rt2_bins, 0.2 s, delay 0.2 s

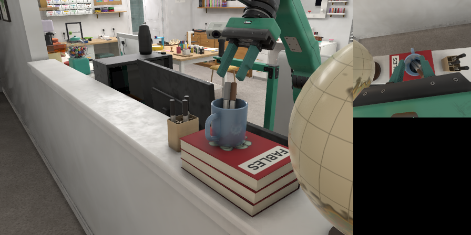R 504 63 243, 63 8 -77, 12 -99 0, 40. Camera 950 501 389, -53 -77 -37, -82 58 -4

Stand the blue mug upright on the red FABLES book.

0 113 126 133 127 131 128 163
